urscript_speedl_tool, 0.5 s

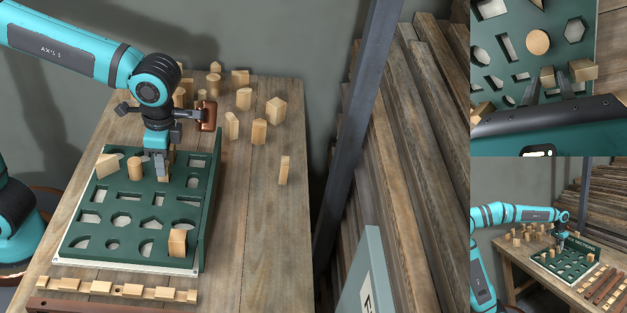R -132 724 777, 0 100 1, 8 -1 100, 34. Camera 791, 3 67 75, 100 -4 0

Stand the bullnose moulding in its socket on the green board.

speedl(in_tool([-0.072, 0.109, -0.085, 0.00, 0.00, 0.56]), a=5)
rq_move(176)
